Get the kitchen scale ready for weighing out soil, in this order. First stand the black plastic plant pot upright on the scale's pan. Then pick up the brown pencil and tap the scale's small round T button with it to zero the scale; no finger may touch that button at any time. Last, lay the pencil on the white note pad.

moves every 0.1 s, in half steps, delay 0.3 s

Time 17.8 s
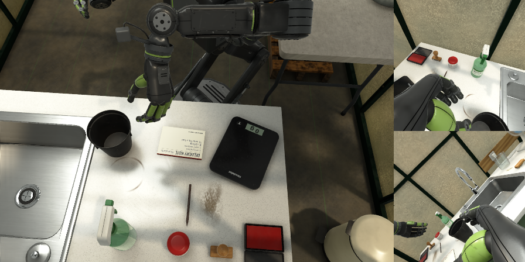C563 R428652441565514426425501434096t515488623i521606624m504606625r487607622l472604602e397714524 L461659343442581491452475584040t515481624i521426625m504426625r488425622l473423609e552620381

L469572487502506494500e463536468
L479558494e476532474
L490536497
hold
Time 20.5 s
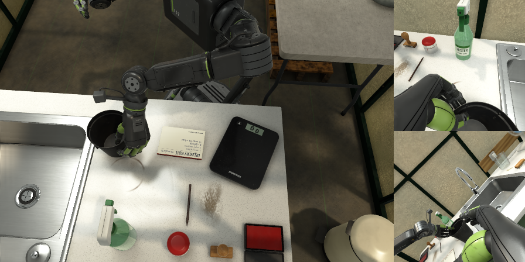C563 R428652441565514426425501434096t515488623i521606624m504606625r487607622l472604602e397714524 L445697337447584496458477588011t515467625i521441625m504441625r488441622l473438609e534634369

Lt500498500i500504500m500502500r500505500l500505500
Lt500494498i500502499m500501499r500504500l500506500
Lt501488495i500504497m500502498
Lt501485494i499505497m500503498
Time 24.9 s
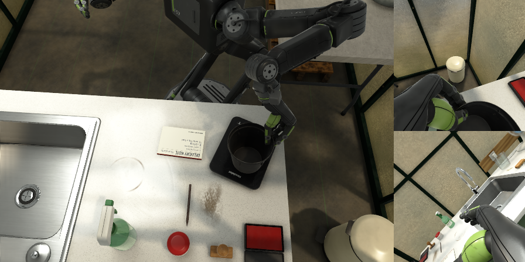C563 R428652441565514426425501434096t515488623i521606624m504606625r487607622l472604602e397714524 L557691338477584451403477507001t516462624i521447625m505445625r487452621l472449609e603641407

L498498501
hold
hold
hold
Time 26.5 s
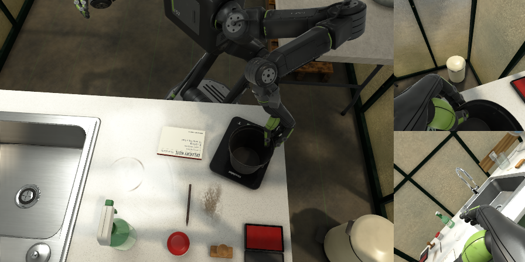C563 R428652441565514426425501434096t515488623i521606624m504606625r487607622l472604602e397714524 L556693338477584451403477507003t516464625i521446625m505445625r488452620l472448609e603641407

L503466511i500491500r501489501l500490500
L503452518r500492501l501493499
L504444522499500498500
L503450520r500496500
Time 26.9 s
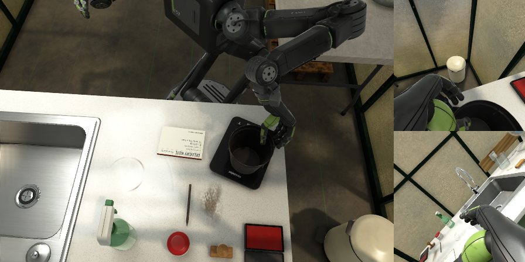C563 R428652441565514426425501434096t515488623i521606624m504606625r487607622l472604602e397714524 L557689339477584451403477507036t515479624i521428625m505428625r487433621l472429610e603641408

L502462513500500500500m499500501l500499500
L500478506t500499500
L499492502
hold
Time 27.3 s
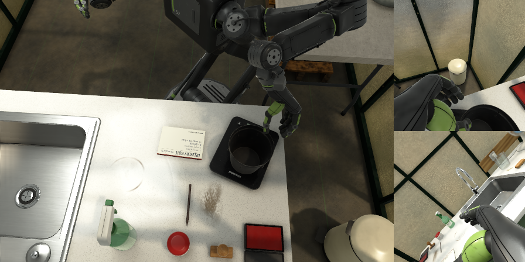C563 R428652441565514426425501434096t515488623i521606624m504606625r487607622l472604602e397714524 L558679343477584451403478507037t515480624i521428625m504427625r487427621l472425609e604638413

hold
Li500499500
Lt499504501i499495501m500504498r500501500
Lt500514502i498484502m501517487r500512495l501506499
Lt500524500i496475500m502526469r502529476l504523491
Lt500527498i495474497m502523461r502531456l507536469
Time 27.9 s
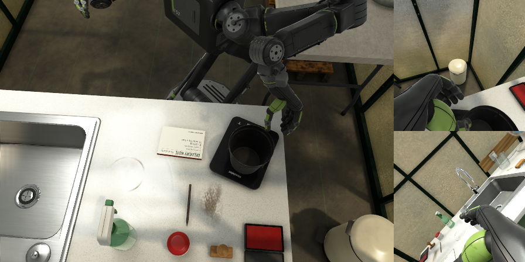C563 R428652441565514426425501434096t515488623i521606624m504606625r487607622l472604602e397714524 L558679343477584451403477507038t515480624i521426625m504429625r488427621l472425609e604638413

Lt500520497m502511468r504516459l505526459
Lt500510498r501504474l503510464
Lm500501493r500500491l501501484
Lm500499496r500500494l501500494
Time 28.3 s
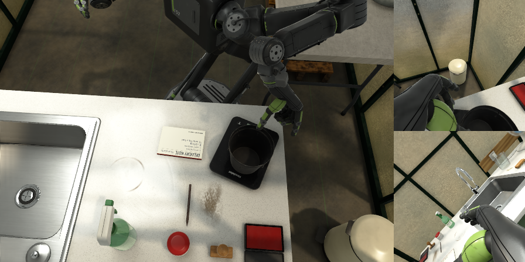C563 R428652441565514426425501434096t515488623i521606624m504606625r487607622l472604602e397714524 L558679343477584451403477507068t515509624i516396624m506457583r490460579l479461578e604638413

Lm500499497l500499497
Lr500500498l500500499
L498496501t500497501i500506501r500500499l500500499
L494482498t500489501i500517498
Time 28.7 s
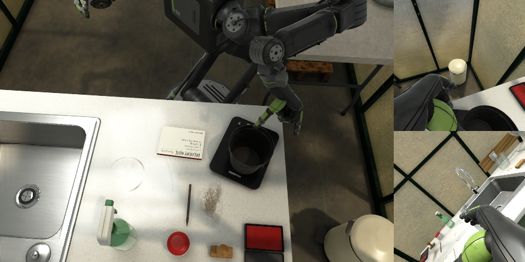C563 R428652441565514426425501434096t515488623i521606624m504606625r487607622l472604602e397714524 L558679343477584451403477507071t515512623i515395624m506457575r490460568l479462561e604638413

L487462494501500498500t500489501i500516497
L466456480504500495500t500489500i500515488e466466467
L440460463504502493500t500491495i501513485e439442453
L421478451507502492500t500489488i501511488e421442437
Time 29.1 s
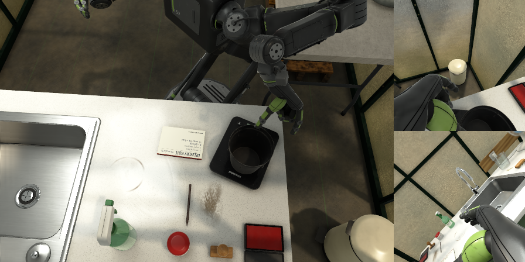C563 R428652441565514426425501434096t515488623i521606624m504606625r487607622l472604602e397714524 L558676342477584451403477507057t515505625i515408624m506457575r490460566l479461560e604638413

L412496447507502492500t501488484i501509495e413456426
L412516445505502491500t501489487i501506499
L415526448505502491500t501488493i501505500
L417534448505502491500t501490498i501505500
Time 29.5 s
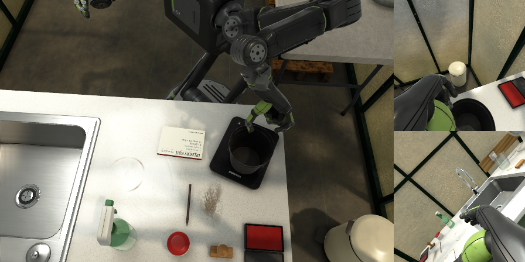C563 R428652441565514426425501434096t515488623i521606624m504606625r487607622l472604602e397714524 L542670333482588455402484507031t516488613i516426608m506457575r490460566l479461560e587626399

L419540451504502493500t500496499i500504500e406498437
L422546454504502493500
L426550453504500493500t500499500
L428556456504500493500t501497500e407522449
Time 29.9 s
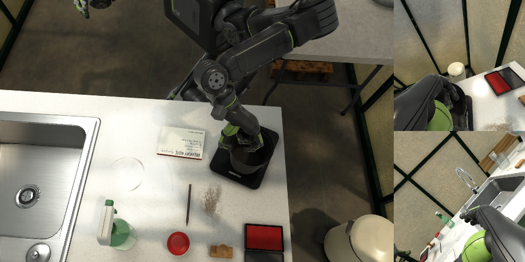C563 R428652441565514426425501434096t515488623i521606624m504606625r487607622l472604602e397714524 L524677322488591459401490507016t517476607i518433608m506457575r490460566l479461560e566622385

L431560459504502493500t501496500e418544445
L437566460504502493500t500499499i500502499m500500499r500500499e424550453
L442572462504502495500t500499500i500501500m500500499e427558458
L452576471501500496500i500499500m499500500e437558465
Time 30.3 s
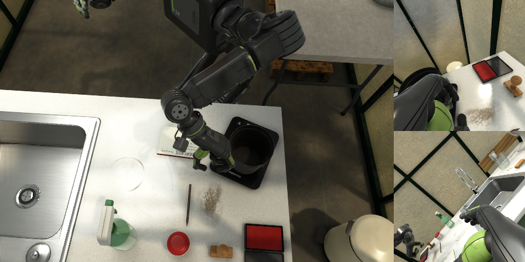C563 R428652441565514426425501434096t515488623i521606624m504606625r487607622l472604602e397714524 L508690312494593463400496507013t517474607i517434608m506457575r490460566l479461560e546627374

L463578477501500496500i500499500m500500501e443552473
L477568487
L489552495
L499530502
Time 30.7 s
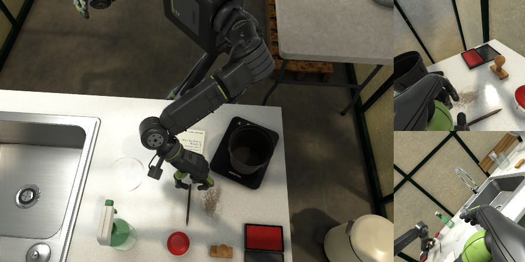C563 R428652441565514426425501434096t515488623i521606624m504606625r487607622l472604602e396714524 L498706305498594466400500507012t517473606i517434608m506457574r490460566l479461560e532639366

Lr500500501
hold
hold
hold
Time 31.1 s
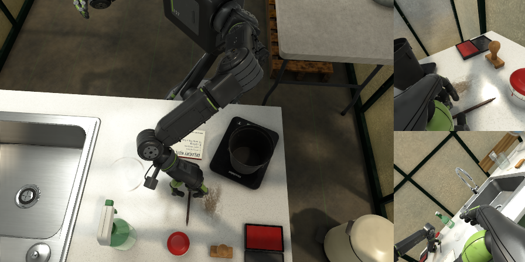C563 R428652441565514426425501434096t515488623i521606624m504606625r487607622l472604602e397714524 L496714304497594466400500507012t517472606i517434607m506457575r490460566l479461560e529643365

hold
hold
L503496503
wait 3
L499514502
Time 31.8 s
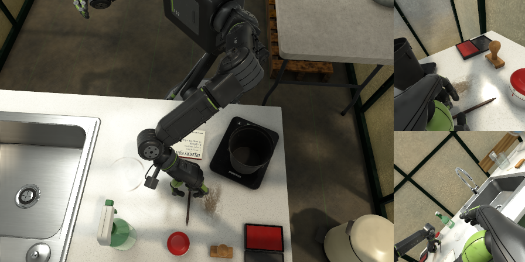C563 R428652441565514426425501434096t515488623i521606624m504606625r487607622l472604602e397714524 L496714304497594466400500507012t517472606i517434607m506457575r490460566l479461560e529642365

L499532504502500499500
L499536504
L501530502500500500500
L501522502
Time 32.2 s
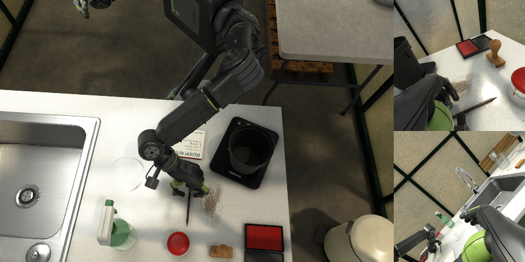C563 R428652441565514426425501434096t515488623i521606624m504606625r487607622l472604602e397714524 L497716304498594466400500507012t517472606i517434607m506457575r490460566l479461560e529643364

L501516502
L501508502
L501504502
hold
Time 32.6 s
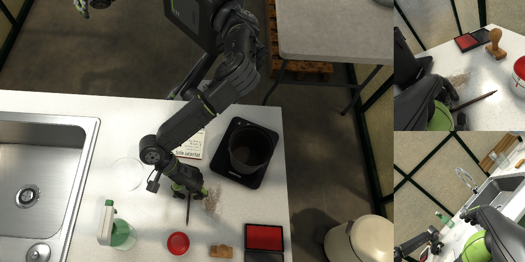C563 R428652441565514426425501434096t515488623i521606624m504606625r487607622l472604602e397714524 L496723305498594466400500507012t517472606i518434607m506457575r490460566l479461560e527646363

hold
L501502502t500495501i500504501
hold
L502502501i500505500
L502502501i500505500
Li500505500
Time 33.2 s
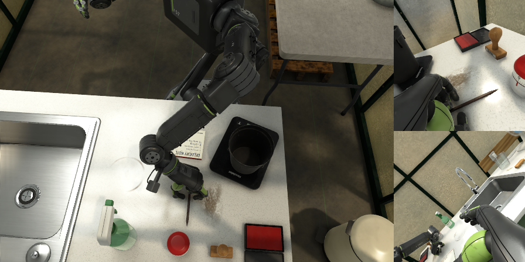C563 R428652441565514426425501434096t515488623i521606624m504606625r487607622l472604602e397714524 L496723305498594466400500507009t518470606i518435608m506457575r490460566l479461560e527646363

Lt499502500i500505500
Lt499504500i500505500
Li500505500
Li501504500
